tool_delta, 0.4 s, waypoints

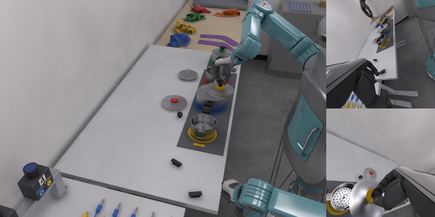R 253 648 1070, 0 100 1, -56 0 83, 20, tips 11 28 124, 18 64 125, 4 62 125. L 216 788 533, 0 100 0, 32 0 -95, 29, tips 16 -17 107, 16 -77 107, 6 -44 74. Base. Camera 1796, 0 60 80, 100 0 0

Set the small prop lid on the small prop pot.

R532515593500500486485t506533487i502477491m501489495 L500501500t500501500i499499500m500500499 B500500500
